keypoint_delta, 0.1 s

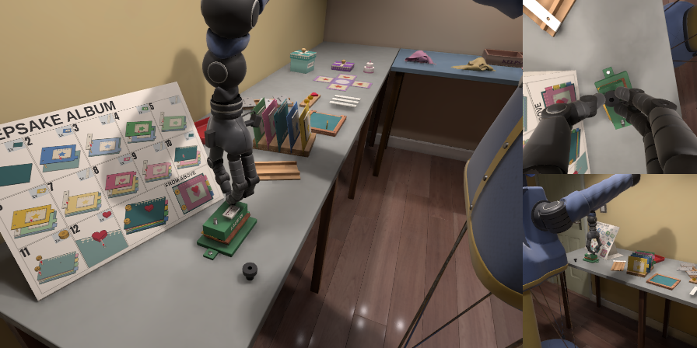R -62 415 589, 0 100 1, 65 0 -76, 14, tips 0 -19 176, 15 18 177, -15 18 177. Base. Camera 509, 1 54 84, 100 -1 0

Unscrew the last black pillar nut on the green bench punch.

R499500498504500483495500518t500511496i500492498m500492497 B500500500
